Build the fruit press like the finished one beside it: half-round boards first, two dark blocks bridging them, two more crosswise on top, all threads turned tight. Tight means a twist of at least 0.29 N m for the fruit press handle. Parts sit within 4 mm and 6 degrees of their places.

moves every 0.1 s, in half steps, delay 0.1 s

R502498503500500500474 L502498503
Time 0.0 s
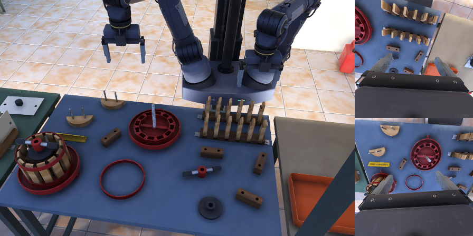C544 R458642467500600500600500498110e489602537 L572656452500600500600500499110e620603514

R498504508 L513502501
R489516517500502500500 L530508502
R476534533 L559516502
R464554550500504500500 L586524503
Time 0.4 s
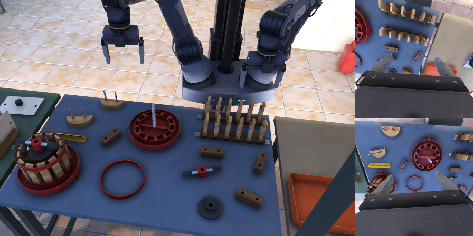C544 R455646470500600500600500498093e488601540 L578658452500600500600500499110e623602516

R456566563498506501500 L608530503
R450572569498508501500 L616534502
R450574569500506500500 L616534502
R448576570500506500500 L619534502
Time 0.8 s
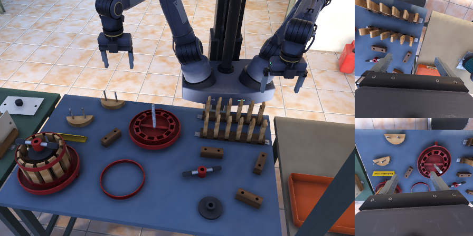C544 R444663485501600500600499493084e488601549 L603666452500600500600500499110e634601523

R449574568500506500500 L609532502
R448574570500508500500 L602528502
R449576568501506502500 L576522502
R451576567501506502500 L552514502
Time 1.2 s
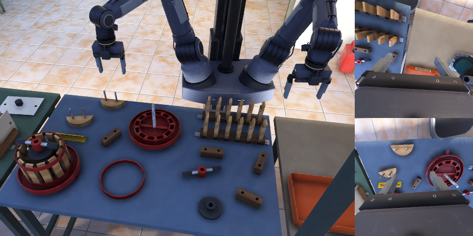C544 R435677497500600500599500489084e489601551 L620671452500600500600500499110e640601527

R455584562500506500500 L527506501
R461592553 L513502501
R472594538498504501500
R484586523499502503500
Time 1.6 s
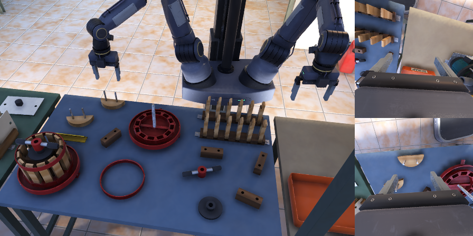C544 R426695507501600500599499486084e486602544 L624672452500600500600500499110e641601528

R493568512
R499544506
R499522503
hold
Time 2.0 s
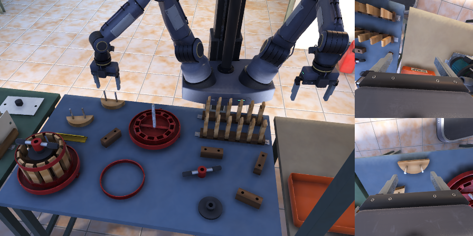C544 R425706509500600500599500485084e483604538 L624672452500600500600500499110e641601528

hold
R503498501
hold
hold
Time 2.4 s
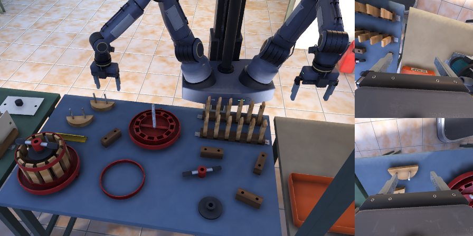C544 R425706508500600500599500485084e483604538 L624672452500600500600500499110e641601528

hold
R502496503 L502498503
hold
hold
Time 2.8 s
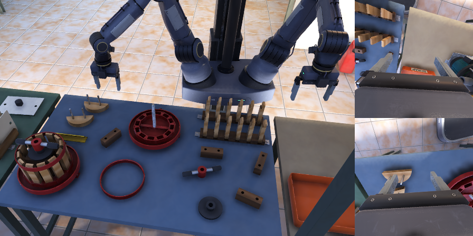C544 R426706509500600500599500485084e484604538 L624672452500600500600500499110e641601528

hold
R489498495
R473498492
R448496484
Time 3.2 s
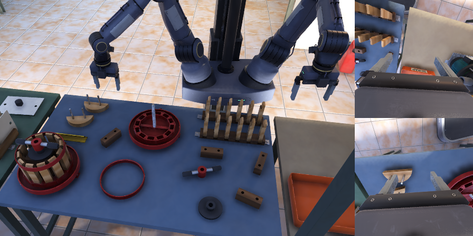C544 R423706507500600500599500485084e482604536 L624672452500600500600500499110e641601528

R431494479
R430494477
R442498481500500500500
R462502489
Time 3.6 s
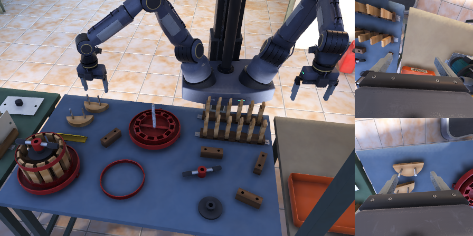C544 R410705503500600500599500485084e475611526 L624672452500600500600500499110e641601528

R481506496
R494506502
R498502501
hold
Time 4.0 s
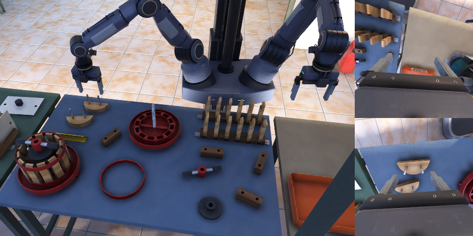C544 R407707502500600500599500485084e473613524 L624672452500600500600500499110e641601528

hold
R501508502
R501522502
R502538503
R504544502500500500460
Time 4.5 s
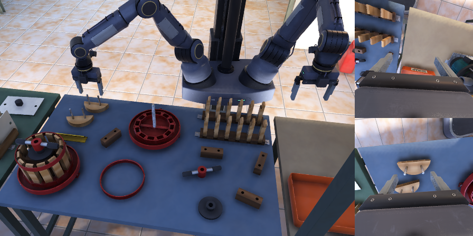C544 R407710502500600500599500485084e472614523 L624672452500600500600500499110e641601528

R503538501500500500460
R500524500500500500460
R501512502500500500460
R501502502498500501460
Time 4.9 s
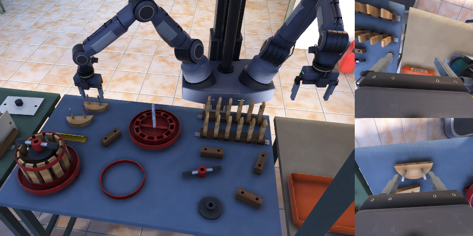C544 R407717502500600501599500485061e470616521 L624672452500600500600500499110e641601528

R501498502498500501490
R501500502500500500490
R501500502500500500490
hold
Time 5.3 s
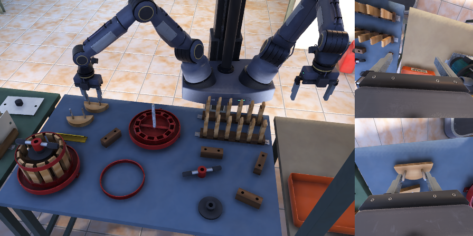C544 R407717502500600500599500485059e470616521 L624672452500600500600500499110e641601528

hold
hold
hold
R501482502
R503462501
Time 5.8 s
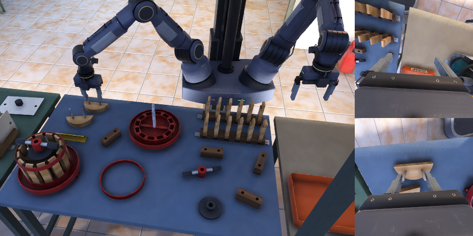C544 R407716502500600500599500485059e470616521 L624672452500600500600500499110e641601528

R504428499 L502498503
R514406496
R534402479
R559420463
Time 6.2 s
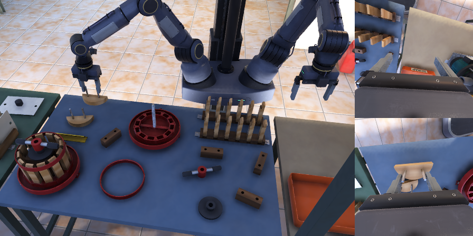C544 R410700500500600500599500485059e476610527 L624672452500600500600500499110e641601528

R578438451
R588446444
R589450443
R591450442
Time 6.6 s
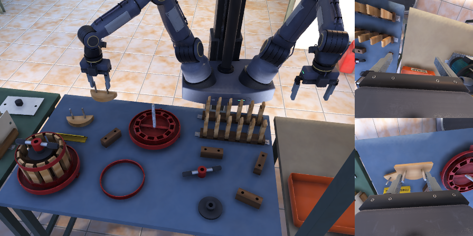C544 R426688489500600500599500485059e484604535 L624672452500600500600500499110e641601528

R591450442
R589450443
R591450442
R591450442
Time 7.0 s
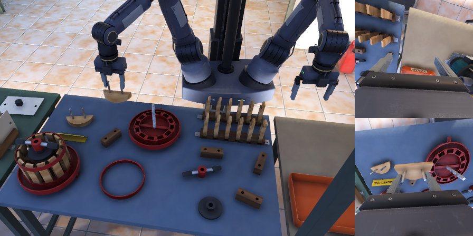C544 R445678477500600500599500485059e488602540 L624672452500600500600500499110e641601528

R591452442
R591452442
R589456443
R588462441
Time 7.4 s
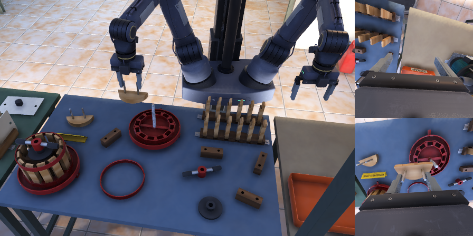C544 R463669465500600500599500485059e489601538 L624672452500600500600500499110e641601528

R581490448
R568524457
R544558473
R524580486e512502471
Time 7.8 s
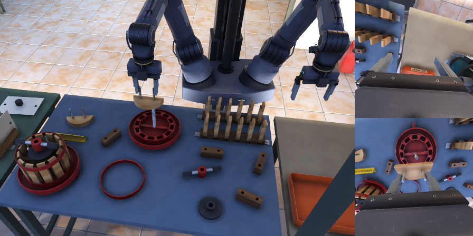C544 R477672455500600500599500485059e491602532 L624672452500600500600500499110e641601528

R508592497500502500500
R503594501
R499588503
R499582503
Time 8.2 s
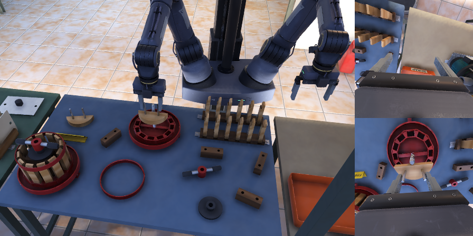C544 R478692455500600501599500484059e493603525 L624672452500600500600500499110e641601528

R499558503
R499538503
R499516503
hold
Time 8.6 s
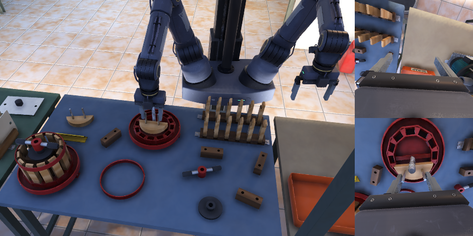C544 R478701455500600500599500484059e492604522 L624672452500600500600500499110e641601528

hold
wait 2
R502500506
R503504508
R503506508
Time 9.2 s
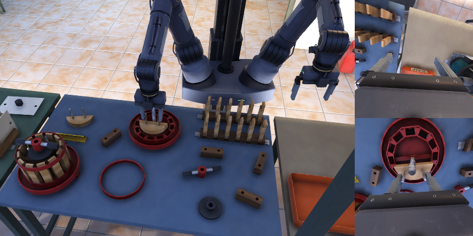C544 R478702456500600500599500484059e492604522 L624672452500600500600500499110e641601528

R501508504
R501512504
R499514503
R499518503
